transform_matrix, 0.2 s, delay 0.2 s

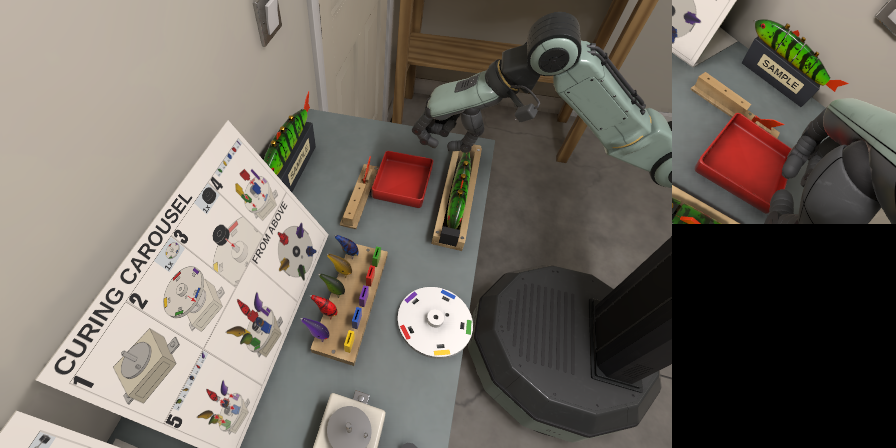R 530 63 98, 2 0 -100, 100 -3 2, 6, tips 23 38 129, 24 74 131, 8 52 89, -13 49 79. Base. Camera 507 693 669, 24 -55 -80, -94 -32 -6
matrix: 0.031 0.999 0.023 0.530 1.000 -0.031 0.000 0.063 0.001 0.023 -1.000 0.098; gripper: 0.006; thumb: 0.023 0.038 0.129; index: 0.024 0.074 0.131; middle: 0.008 0.052 0.089; ring: -0.013 0.049 0.079
base: 0.000 0.000 0.000

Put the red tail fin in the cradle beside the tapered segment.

matrix: 0.105 0.994 -0.032 0.632 0.994 -0.105 0.001 0.077 -0.002 -0.032 -0.999 0.096; thumb: 0.023 0.039 0.128
